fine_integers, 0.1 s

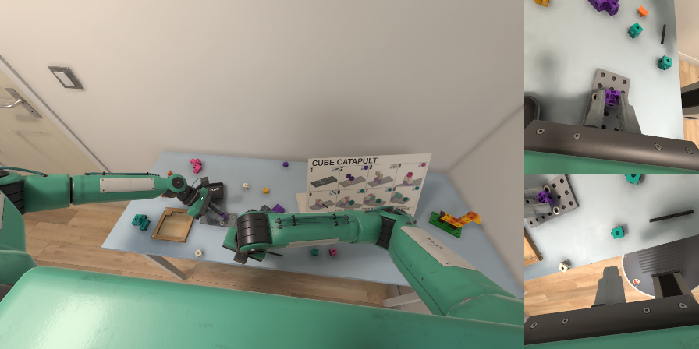R 312 95 890, 8 23 -97, -18 -95 -24, 0. L 464 209 811, -11 -72 -69, -98 -4 19, 19. Base. Head 6 50. Camera 132 11 1486, 64 7 -77, 11 -99 0
31214,9487,88990,-28852,2754,-864,0,46375,20865,81146,17999,-15951,5633,1935,0,0,0,1079,8727

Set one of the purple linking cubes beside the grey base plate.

31186,9480,89044,-28841,2749,-878,0,46290,20831,81707,17995,-16528,6425,0,9,6,1,1079,8727
